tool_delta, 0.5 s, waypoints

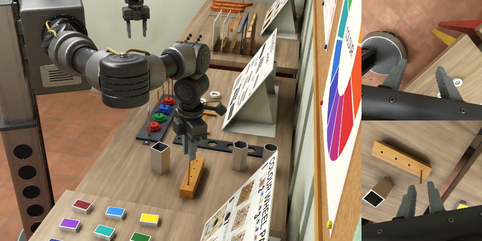R 36 711 993, 0 100 0, 42 0 -91, 22. L -181 678 1836, 1 100 0, 96 -1 27, 56. Base. Camera 860, 1 52 85, 100 -2 0

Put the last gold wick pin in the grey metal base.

R503499577499500501500 L500500500
